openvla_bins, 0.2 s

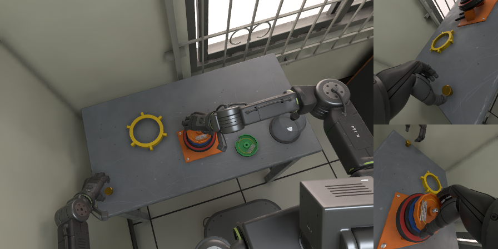R 42 21 977, 9 24 97, -97 -20 14, 80, tips 13 -8 104, 17 84 105, 3 84 105, -10 75 102, -23 77 91. L -283 225 977, 6 36 93, -11 93 -36, 44, tips 13 -11 104, 18 -68 105, 3 -68 105, -11 -68 102, -23 -70 92. Base. Camera 1044, -6 -37 -93

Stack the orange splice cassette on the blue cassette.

128 129 132 128 128 128 205 128 128 128 128 128 128 128 128 128 128 129 128 128 128 128 128 128 128 128 128 128 141 128 128 128 128 128 128 128 128 128 128 128 128 128 128 128 128 128 128
